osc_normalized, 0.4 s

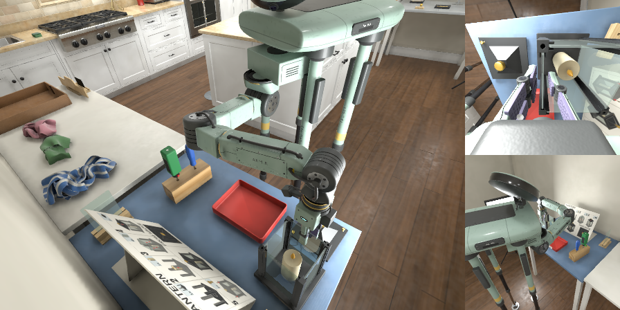R 411 489 909, 0 0 -100, 96 29 0, 21. Base. Camera 713 711 1505, -32 -68 -66, -87 48 -7

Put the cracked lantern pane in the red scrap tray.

[0.000, 0.000, 0.000, 0.000, 0.000, 0.000, 1.00, 0.000, 0.000, 0.000]
